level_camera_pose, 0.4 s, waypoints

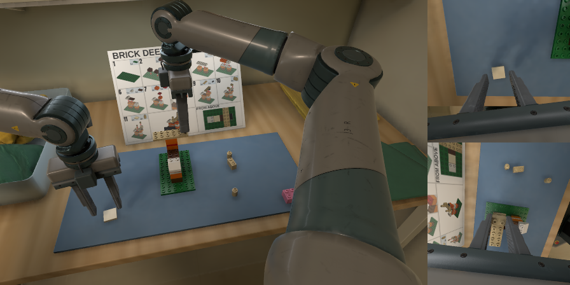R -84 425 551, 0 100 0, 20 0 -98, 31. L -267 531 361, 0 100 0, 94 0 34, 47. Camera 585, 0 67 74, 100 1 0
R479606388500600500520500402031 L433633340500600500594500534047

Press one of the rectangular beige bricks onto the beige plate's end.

R479608388500600500520500402000
